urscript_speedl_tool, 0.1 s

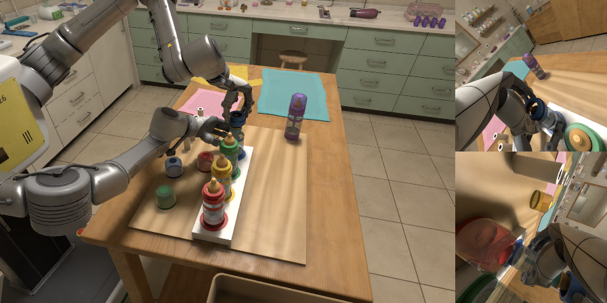R 31 561 714, 90 39 -20, 13 19 97, 49, tips 13 17 134, 25 82 135, 7 81 135, -11 77 131. L 39 457 713, 0 100 0, -72 0 -69, 47, tips 13 -16 134, 26 -80 135, 7 -79 135, -11 -47 60. Base. Camera 1499, 1 64 77, 100 -2 0

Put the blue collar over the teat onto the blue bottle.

speedl(in_tool([0.000, 0.000, 0.000, 0.00, 0.00, 0.00]), a=5) # right
rq_move(171) # right
set_thumb([0.000, 0.000, 0.000]) # right
set_index([0.000, 0.000, 0.000]) # right
set_middle([0.000, 0.000, 0.000]) # right
set_ring([0.000, 0.014, 0.005]) # right
speedl(in_tool([-0.001, -0.002, 0.058, 0.00, 0.00, 0.00]), a=5) # left
rq_move(175) # left
set_thumb([0.000, 0.000, 0.000]) # left
set_index([0.000, 0.000, 0.000]) # left
set_middle([0.000, 0.000, 0.000]) # left
set_ring([0.000, 0.000, 0.000]) # left
set_base([0.000, 0.000, 0.00])
